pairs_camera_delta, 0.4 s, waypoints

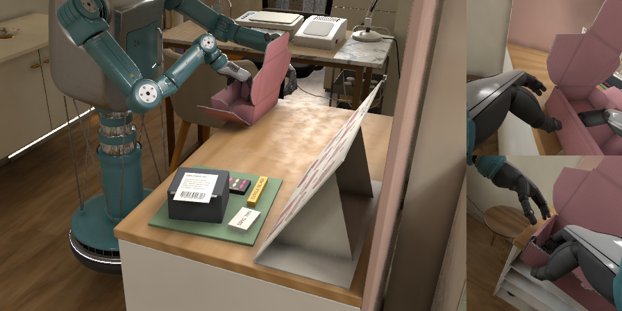R 32 -203 1768, 13 78 61, 93 12 -35, 35, tips 15 19 125, 21 69 125, 4 69 124. L 144 -238 1771, -52 73 -43, -84 -35 41, 72, tips 15 -3 125, 21 -91 126, 4 -90 125. Base. Camera 1486, 1 -88 -47

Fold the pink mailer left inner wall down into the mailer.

R: position x=+1 y=+0 z=+0 grip=-2 thumb thumb_x=+0 thumb_y=+3 thumb_z=+0 index index_x=+0 index_y=+0 index_z=+0 middle middle_x=+0 middle_y=+1 middle_z=+1 | L: position x=+0 y=+1 z=+0 rotation rx=+0.0 ry=+0.0 rz=+0.1 grip=-30 thumb thumb_x=+0 thumb_y=-16 thumb_z=+0 index index_x=+0 index_y=+15 index_z=+0 middle middle_x=+0 middle_y=+16 middle_z=+0 | base forward=+0 left=+0 turn_left=+0.0
